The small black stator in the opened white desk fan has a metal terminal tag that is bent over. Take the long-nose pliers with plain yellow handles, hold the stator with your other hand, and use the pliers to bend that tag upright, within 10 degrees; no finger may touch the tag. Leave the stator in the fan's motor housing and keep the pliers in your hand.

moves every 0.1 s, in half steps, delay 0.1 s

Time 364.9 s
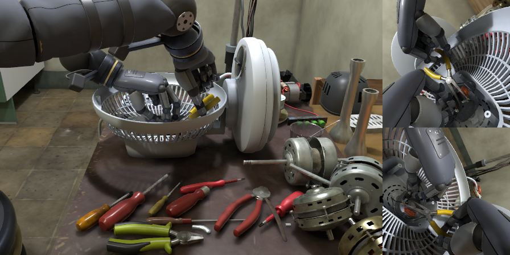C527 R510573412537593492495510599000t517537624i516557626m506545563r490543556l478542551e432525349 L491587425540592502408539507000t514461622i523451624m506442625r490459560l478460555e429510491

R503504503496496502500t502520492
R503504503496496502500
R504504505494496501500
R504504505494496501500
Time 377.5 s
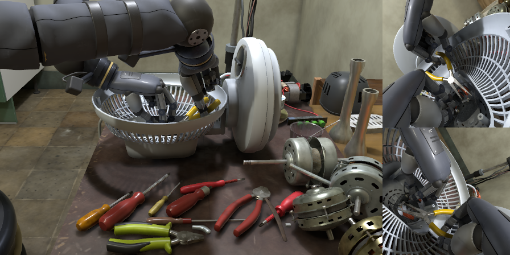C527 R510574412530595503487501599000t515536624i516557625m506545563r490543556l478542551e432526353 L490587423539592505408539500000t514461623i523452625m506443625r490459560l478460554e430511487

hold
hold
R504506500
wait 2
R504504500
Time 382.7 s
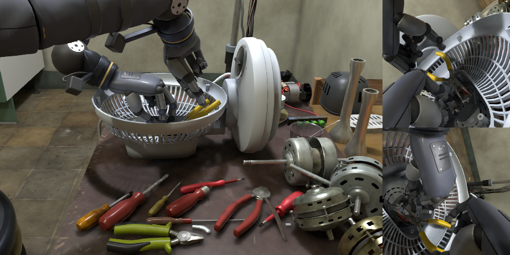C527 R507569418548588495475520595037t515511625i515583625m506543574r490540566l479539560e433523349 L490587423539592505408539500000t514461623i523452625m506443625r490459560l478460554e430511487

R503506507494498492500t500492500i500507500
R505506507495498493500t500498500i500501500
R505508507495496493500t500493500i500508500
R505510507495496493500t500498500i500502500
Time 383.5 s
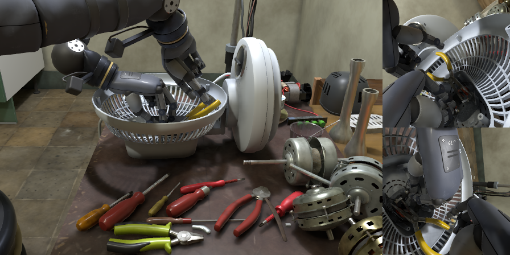C527 R508570421558581490474529592055t515499625i515595626m506543574r490540566l479539560e433523351 L490587423539592505408539500000t514461623i523452625m506443625r490459560l478460554e430511487

hold
hold
hold
R504506498498500501500
R504508498
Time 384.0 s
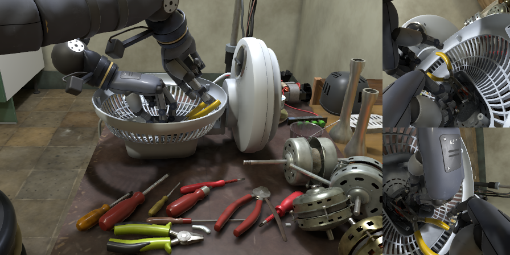C527 R508571421558581490474531591056t515498625i515595626m506543574r490540566l479539560e433523351 L490587423539592505408539500000t514461623i523452625m506443625r490459560l478460554e430511487

R504510498496500502500
R504512498496500502500
R504512498496500502500
R504514498
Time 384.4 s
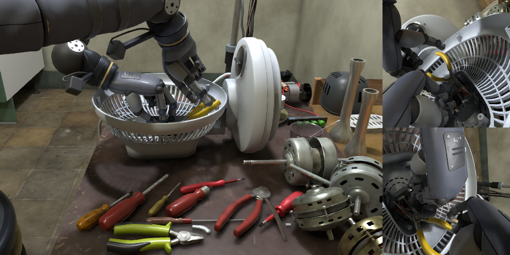C527 R508572420558581488473533591056t515498625i515595626m506543574r490540566l479539560e433523353 L490587423539592505408539500000t514461623i523452625m506443625r490459560l478460554e430511487

R506512499498500501500
R506512499
R506510499
R508510499
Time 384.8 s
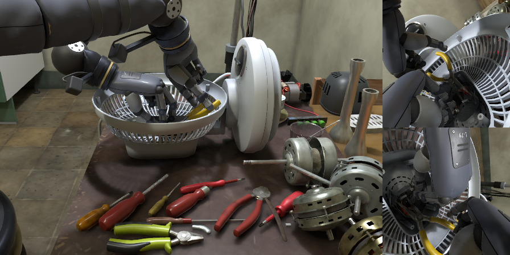C527 R509574420558581487473533590056t515498625i515595626m506543574r490540566l479539560e433524354 L490587423539592505408539500000t514461623i523452625m506443625r490459560l478460554e430511487

R509510501
R506510499
R506508499
R506508499
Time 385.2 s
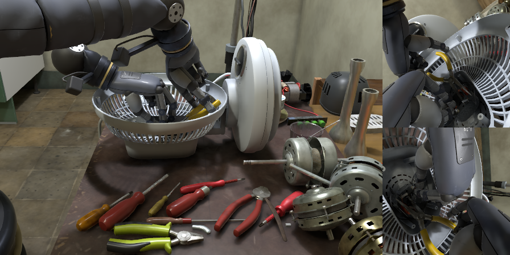C527 R510575420558581487473533590056t515498625i515595626m506543574r490540566l479539560e433525355 L490587423539592505408539500000t514461623i523452625m506443625r490459560l478460554e430511487

R503506501
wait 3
Rt500501500i500499500
R503502501t500504501i500496501m500500498r500500498l500500498
Rt501500500i500501500m499500500r500500501l501500500
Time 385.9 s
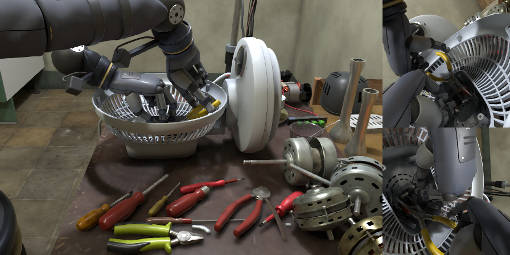C527 R510575420558581487473533590054t515499625i515594626m506543574r490540566l478539560e432525355 L490587423539592505408539500000t514461623i523452625m506443625r490459560l478460554e430511487

R503502501500500500500t500504500i500497500m500500499r500500499l500500499
Rt500503500i500497500m500500497r500500497l500500498
Rr500500497l500500497
Rt500498500i500502500m500500502r500500501l500500501
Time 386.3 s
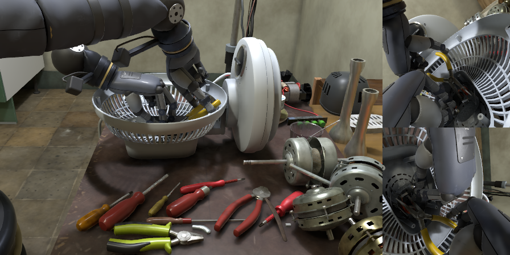C527 R510575420558581487473533590049t515503625i515590626m506543571r490540563l478539557e433525355 L490587423539592505408539500000t514461623i523452625m506443625r490459560l478460554e430511487

Rt500502500i500499500m500500502r500500502l501500501
Rt500504500i500497500m500500499r500501499l501500499
Rr500500497
Rm500500497r500500497
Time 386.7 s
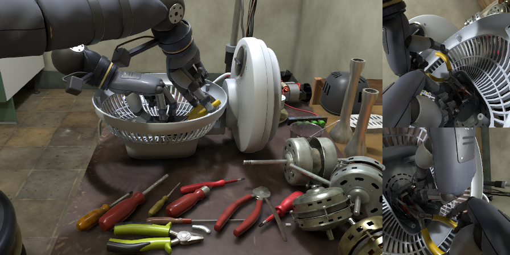C527 R510575420558581487473533590047t515505625i515589626m506543571r490541563l479539557e433525355 L490587423539592505408539500000t514461623i523452625m506443625r490459560l478460554e430511487

Rt500503500i500497500m500500497r500500497l500500498
Rm500500497
Rl500501498
R504504500t501503500i501497500m500501498r500501498
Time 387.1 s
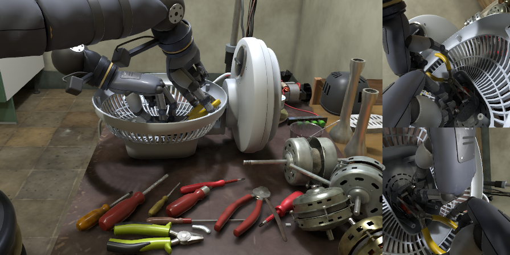C527 R510575420558581487473533590045t515506625i515588626m506543567r490540560l479540555e433525355 L490587423539592505408539500000t514461623i523452625m506443625r490459560l478460554e430511487

R504502500502502499500
R504502500502504499500t500503500i500497500
R506502498502504499500t500504500i500496500
R506502498500504500500
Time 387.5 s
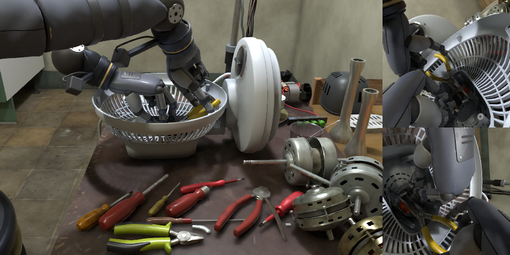C527 R511575420558580487475533591042t515508625i515586626m506544566r490541559l479540554e433525354 L490587423539592505408539500000t514461623i523452625m506443625r490459560l478460554e430511487

R506502498500504500500t500503500
R504502498500504500500t500503500i500496500
R504502498
R504502500502502499500t500503500
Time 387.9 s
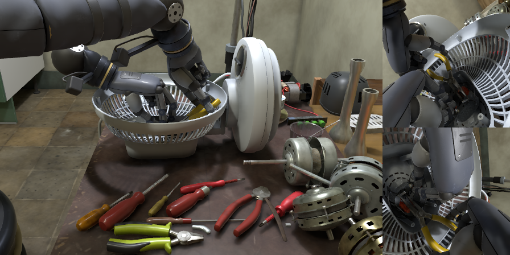C527 R511575419558580486478532592039t516510625i515584626m506544566r490541559l479540554e433525354 L490587423539592505408539500000t514461623i523452625m506443625r490459560l478460554e430511487

Rt500504500i500496500
Ri500496499
Rt500504499
Rt500504499i500495499
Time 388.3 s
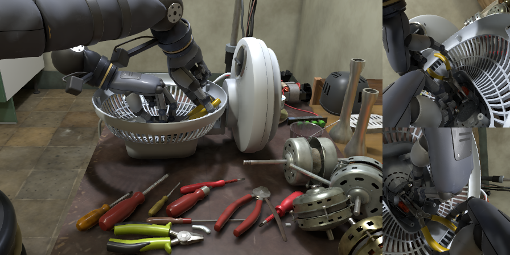C527 R511575420558580486479532592038t515511625i515583625m506544566r490541559l479540554e433525354 L490587423539592505408539500000t514461623i523452625m506443625r490459560l478460554e430511487

Rt500506499i500494500
Ri500493500
Rt500506500
R502504499t500506500i501494500
